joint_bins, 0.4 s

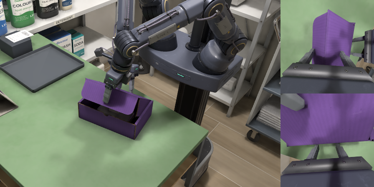R joints -19 41 -5 113 -22 11 24, 470 -39 57, 28 28 -92, 22 -95 -22, 55. L joints -22 53 -6 64 -5 63 -56, 592 5 153, 5 -20 -98, -97 -23 0, 87. Torso joints 582. Base. Camera 1268 600 881, -64 -44 -63, -62 78 8

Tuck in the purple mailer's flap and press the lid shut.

128 128 128 128 128 128 128 128 127 128 127 146 127 111 132 199 128 128 128 128
